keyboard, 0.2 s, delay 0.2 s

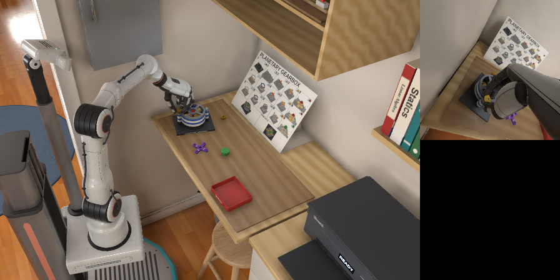R -131 1136 1490, 0 100 1, 94 -1 33, 16, tips 19 46 176, 34 83 178, 8 84 178, -15 60 80, -31 60 72. Base. Camera 1245, 1 67 75, 100 -1 0

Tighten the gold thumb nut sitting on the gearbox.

> z13 thumb 1 -7 0 index 0 7 0 middle 0 9 0 ring 0 -1 2 little 0 -2 3
